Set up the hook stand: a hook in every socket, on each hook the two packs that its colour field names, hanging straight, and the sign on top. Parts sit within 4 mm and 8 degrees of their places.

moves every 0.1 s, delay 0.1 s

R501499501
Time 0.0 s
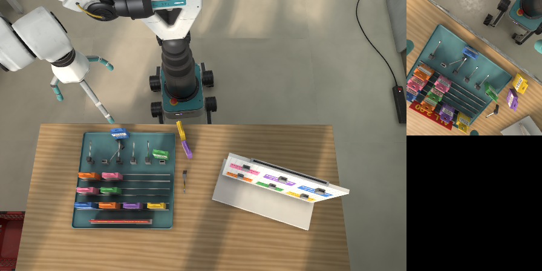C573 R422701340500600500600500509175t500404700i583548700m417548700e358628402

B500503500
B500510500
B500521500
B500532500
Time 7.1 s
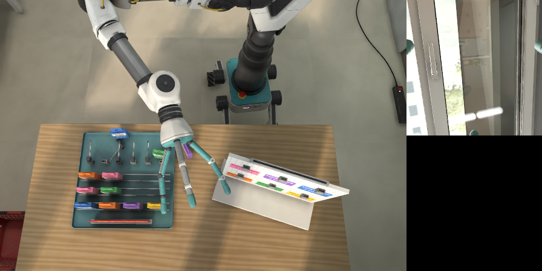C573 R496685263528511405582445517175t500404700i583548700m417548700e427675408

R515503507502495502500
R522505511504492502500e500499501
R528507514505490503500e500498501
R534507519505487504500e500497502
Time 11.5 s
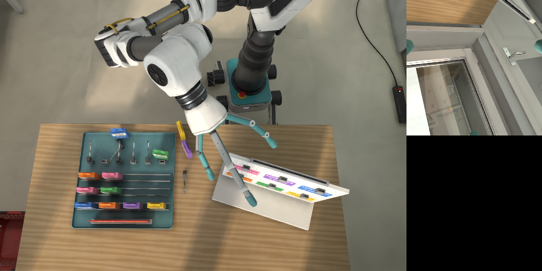C573 R527669277553562443577436502175t500404700i583548700m417548700e442685372

R564500510490479517500
R556500512491482516500e519470490
R549502513492484515500e518473491
R542503511492486514500e515474495
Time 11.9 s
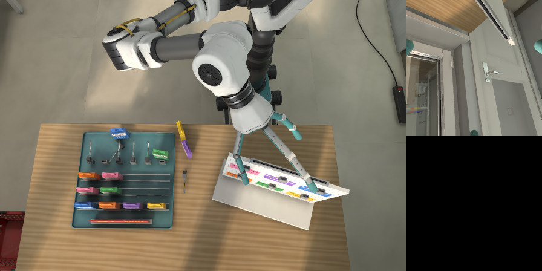C573 R550670281552568449585457530175t500404700i583548700m417548700e453673363

R535503510493488512500e514482494
R529503509494490510500e513484495
R523502508495491509500e511487496
R518501507496493507500e508489498
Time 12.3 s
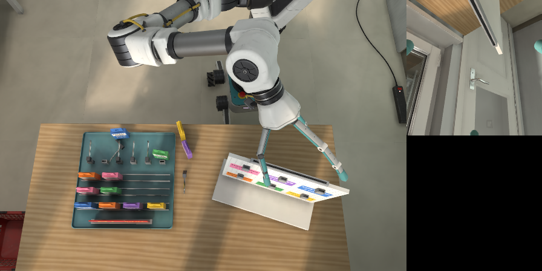C573 R560672283550571450585470543175t500404700i583548700m417548700e457668362

R513500506497495505500e505493499
R509500504
hold
hold
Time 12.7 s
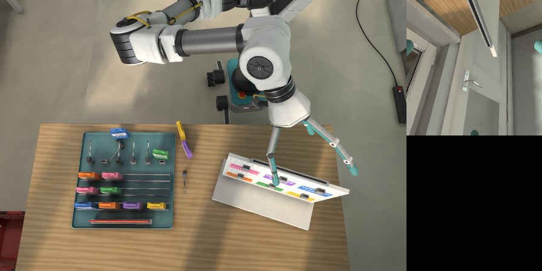C573 R564672285549572451584476548175t500404700i583548700m417548700e459664361

hold
hold
R500503503504499505500
R500507505508499510500
R500514508515499517500
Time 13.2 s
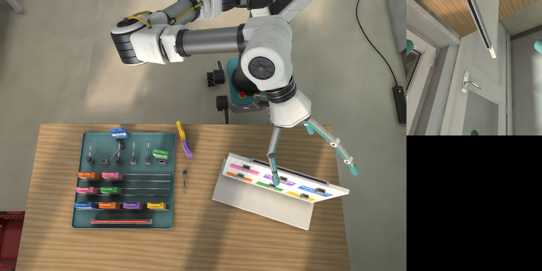C573 R564673285547574452585477548175t500404700i583548700m417548700e460664361

R500520511521499522500
R500524513525498527500
R500527514527497529500e560476480
R500531514526497529500e561479482
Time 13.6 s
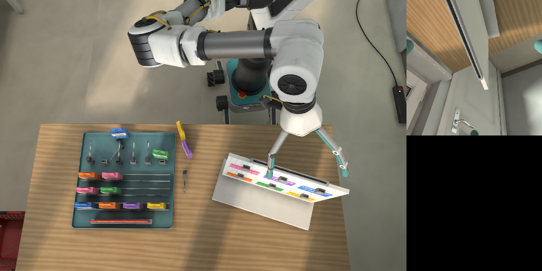C573 R562682290527593474588488546175t500404700i583548700m417548700e473657355

R499533513524498525500e553482488
R499532510516499517500e533487495
R499529506508500509500e513492500
R499519503e501496502
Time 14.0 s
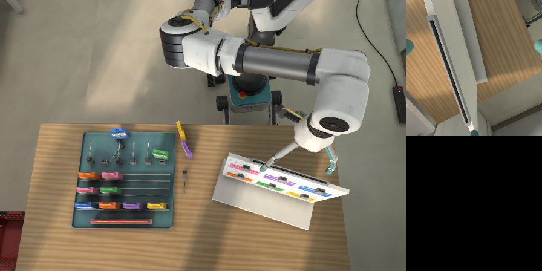C573 R560693295501600499589499546175t500404700i583548700m417548700e491650351

Re498499501
R500502501500500500500
hold
hold
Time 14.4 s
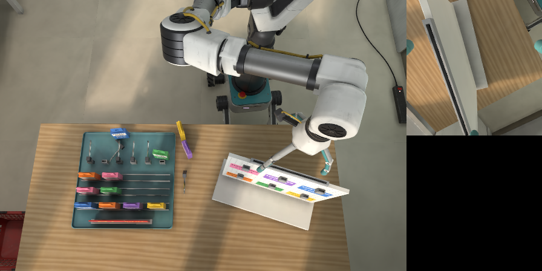C573 R559697295500600500589500546175t500404700i583548700m417548700e491649351

hold
R502510503
R502521504
R501534503
R501540502e488517495
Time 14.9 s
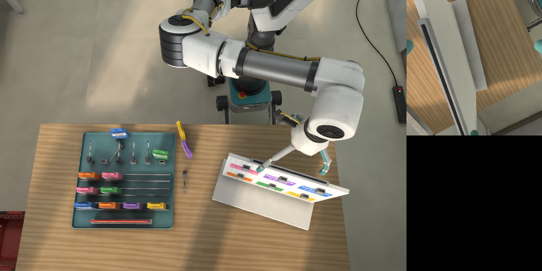C573 R560701296500600500589500546175t500404700i583548700m417548700e490650351

R501540502e490516495
R502535502499502500500
R504522501499506500500
R506510501500510500500
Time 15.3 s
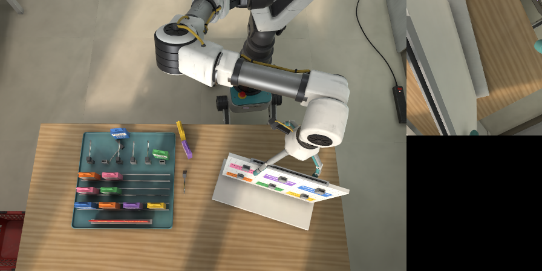C573 R560716296500600500590500544175t500404700i583548700m417548700e486656349

R507501500500512500500
R508498501500513500500
R508497501500514500500
R508496501499515500500t500505502
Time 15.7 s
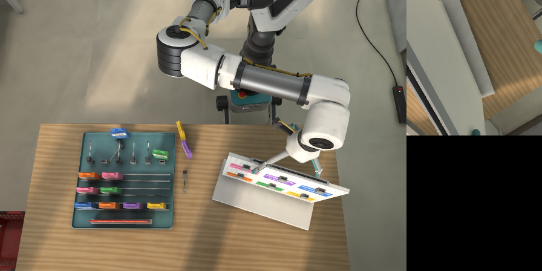C573 R562716295500600500595500533175t500399698i583548700m423552701e488655349

R509495500499517500500m493497499
R509495500499518500500t500508503m489498497e508494500
R510495500500520501500t500510504m482493496e510492501
R510495500499521501500t500512505m477492495
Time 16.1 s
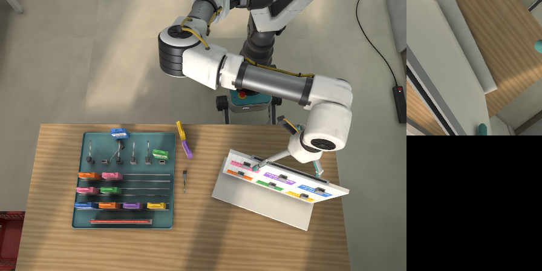C573 R563716295501600501598499521175t500397697i583548700m434554703e490654349

R510495498499522502500t500514505m473491493
R509495496499523502500t500516506m468492492
R508495494499524501500t500517506m464491490
R507495493499525501500t500517506m460490489
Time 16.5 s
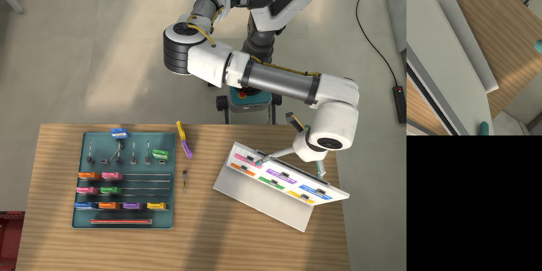C573 R566715295500600501599500510175t500399698i583548700m436556704e492653348

R505495492499526501500t500517506m459489487
R504494492499527500500t500517506m455487486
R504494491499528500500t500517505m452484484
R504494493499528500500m453483484
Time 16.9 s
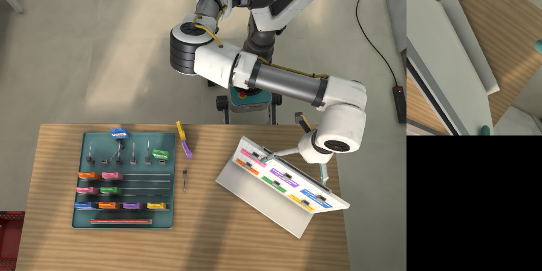C573 R568715293499600501600501496175t500405700i583548700m431560701e495653348

R504494494499529500500m451481484e508492503
R504493494499529500500t500510503m451480484
R503493494498529500500t500509503m450478483
R503493495498528500500t500508503m452478483
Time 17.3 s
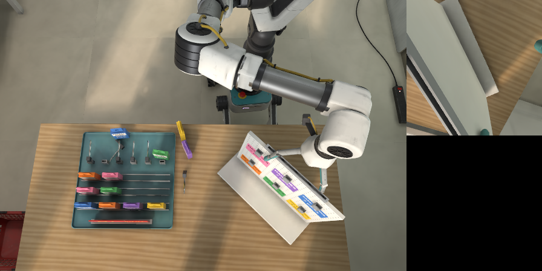C573 R570715291500600502598501480175t500408701i583548700m426562699e498651348

R502493497t500507502
R502494499498519500500t500507502
R501494500t500507502
Rt500506502m465484487
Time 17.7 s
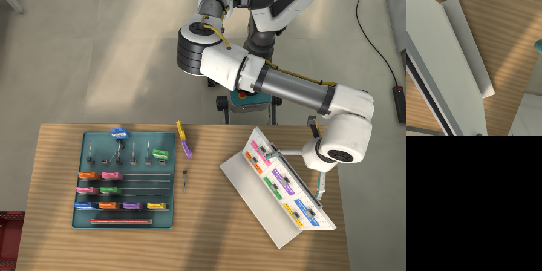C573 R570714290501600502595500469175t500406700i583548700m416557697e500651348

Rm466483487
Rt500505502m468482488
Rt500505502m469482489
Rt500505502m471482490
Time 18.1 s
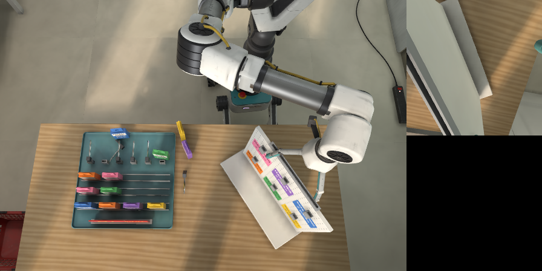C573 R571714290502600503594499467175t500405700i583548700m412554696e499651348

Rt500505502m473482491
Rm475482492
Rm478482492
Rm480482493
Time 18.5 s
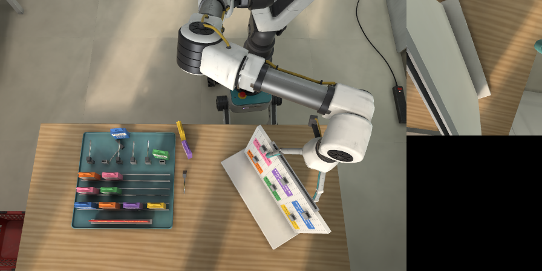C573 R571714290502600502594499466175t500404700i583548700m408551696e499651348

Rm482482494
Rm483483495
R499498501498511502500t500505501m485483496
R500499501497515503500m487483497
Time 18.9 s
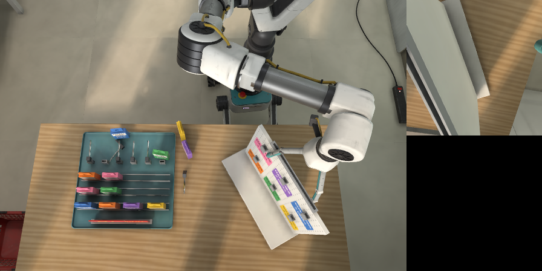C573 R571714290502600502594499465175t500405700i583548700m407548696e499651348

R500499500497518503500m489483498
R500498500497521503500m489483498
R500497500498523503500m489482498
R501497500498525503500m487481498
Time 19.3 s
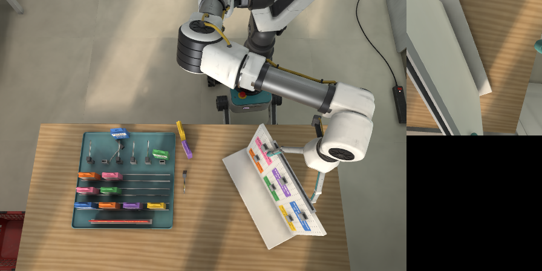C573 R571714288502600499590498457175t500401698i583548700m413550698e499650348

R503497500498526503500m487481497
R504497499498526503500t500510504m486480497e515492501
R504497498499526503500t500511504m483479496e516492502
R504497497500527503500t500513505
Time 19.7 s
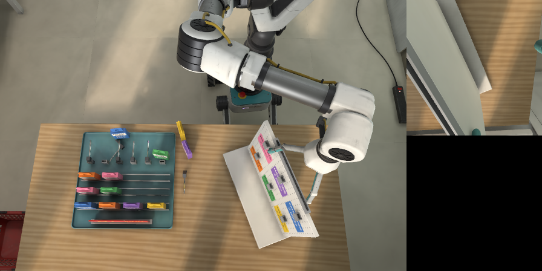C573 R571713286501600497581498442175t500397697i583548700m422549701e501649349

R504497496500528503500t500516506m478480494
R504497496500529502500t500518507m474479493
R504497495500529502500t500520507m471480492
R504496495499529501500t500521507m469480491
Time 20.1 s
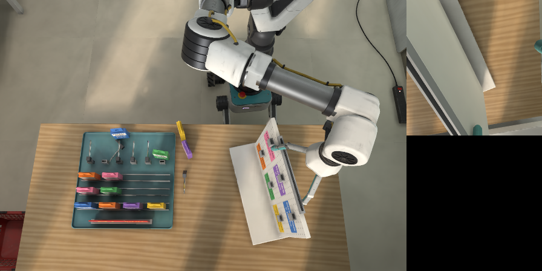C573 R571713285500600498571499429175t500396697i583548700m428550702e504648348

R503497494499529501500t500523507m466481490
R501496493499529501500t500523508m464482490
R500496492499529501500t500523507m460480488
R500496492499529501500t500523507m457478487
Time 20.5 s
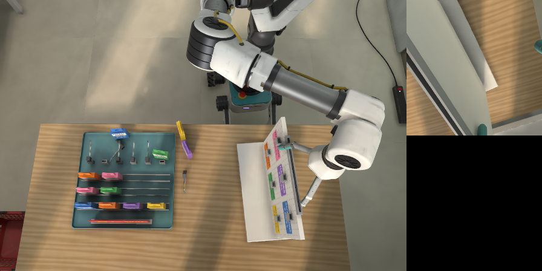C573 R572712283500600499559499420175t500401698i583548700m432556703e506648348

R499496492498529501500m455478486e510495502
R498495493498529501500m453477485e511494502
R497495493498529501500m451477485e510495502
R497495493498529500500m450477484e509496501
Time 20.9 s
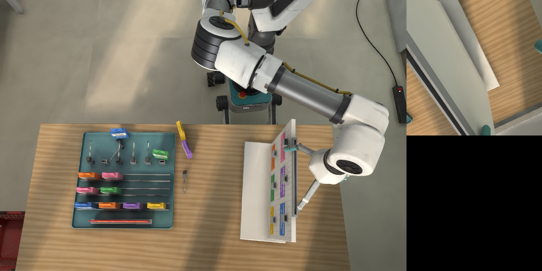C573 R572712280499600499545499411175t500405700i583548700m433561701e509647348

R497495493498529500500t500516505m450477484
R497495494498528500500m450477484
R497495495499526501500t500514504m450477484
Rt500513504m450477483
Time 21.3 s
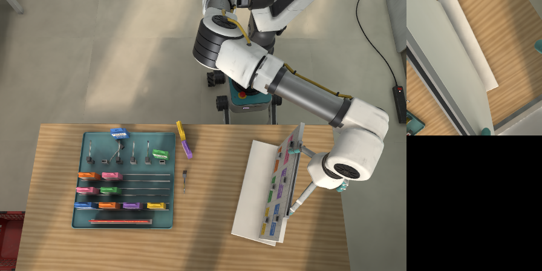C573 R571712278500600498528498404175t500408701i583548700m429563700e510647348

Rt500512503m451477483
Rt500510503m451477483
Rt500509502
Rt500507502
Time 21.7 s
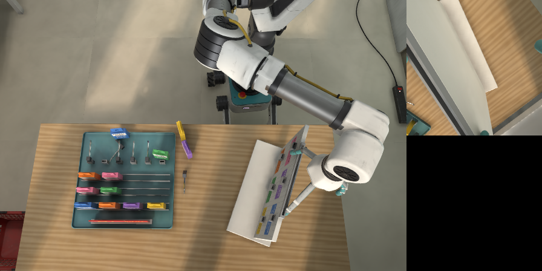C573 R571712277500600498524499403175t500409701i583548700m424562699e511647348

Rt500506502
R499496502499514501500t500505502
R498496500500517502500t500505501m458480484
R497495499500521502500t500505501m459481485
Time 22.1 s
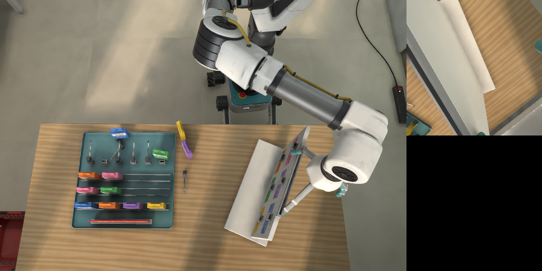C573 R571712277501600498522498402175t500407701i583548700m420559698e510647348

R498495497501524502500t500504501
R498495497501526502500m458480485
R497495497501527502500t500507503m459480485
R497496496500528502500
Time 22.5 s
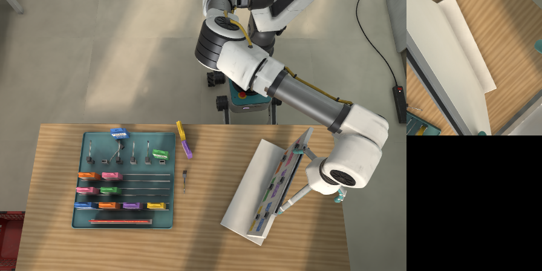C573 R570711275501600499510499400175t500401699i583548700m423561698e511647348

R497496496500529502500t500511504e513498502
R496496496500529501500t500513504m456479485
R496495496500530502500t500514505m455479485
R495495496500530501500t500514505
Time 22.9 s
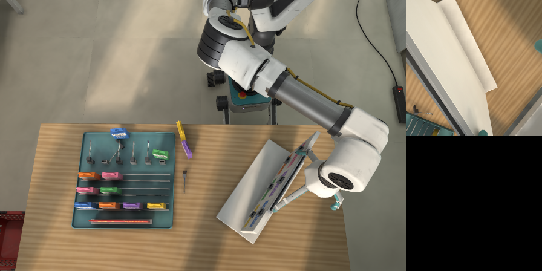C573 R568711274500600499494499400175t500400698i583548700m425560699e513647348

R495495497500530502500t500514505
R494494497500529502500t500515505m456479485
R494494498500529502500
R494494498500529501500t500515505
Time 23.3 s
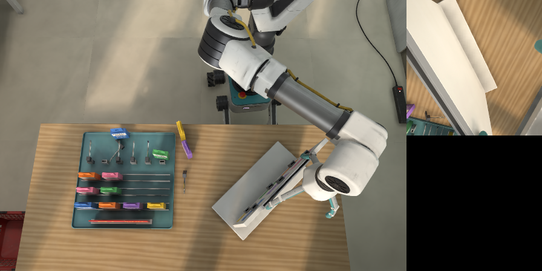C573 R567710272500600499477499403175t500401699i583548700m423561698e513647348

R494494498500529501500t500516504
R494495498500529502500m457478486
R494495498501529502500t500515504e513500501
R494495499501528502500e513499501
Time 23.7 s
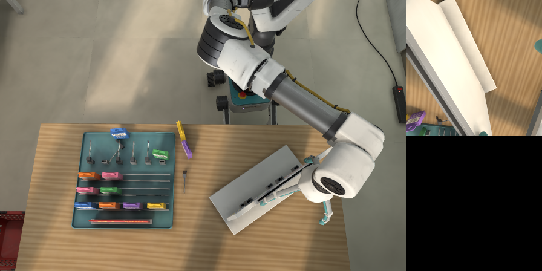C573 R565710270500600498460499408175t500404699i583548700m423562698e513646349

R493494500501528501500e512498500
R494494500501528501500m457476486
R493494500501528501500
R495495500501526501500
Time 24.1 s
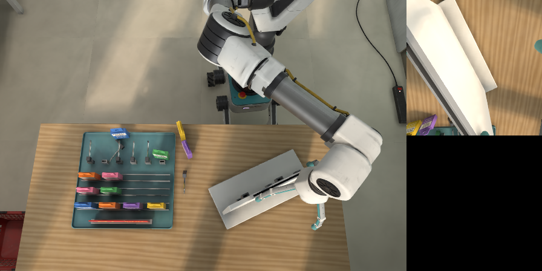C573 R562709269500600498445499416175t500404699i583548700m424564699e513645349

R497495501
hold
Rm457475487
Rm458475487
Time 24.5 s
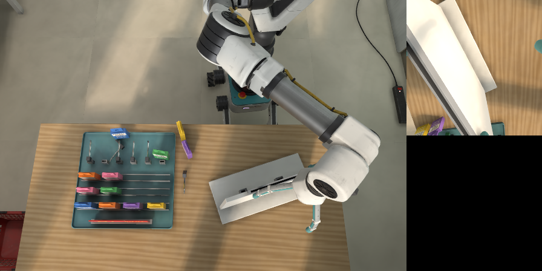C573 R561709269500600498437499422175t500405700i583548700m423563698e513644350

Rt500512504
R500496503501511502500m460475487
R500496506501504502500t500511504m461475488
R499494509501496502500t500510504m463475488
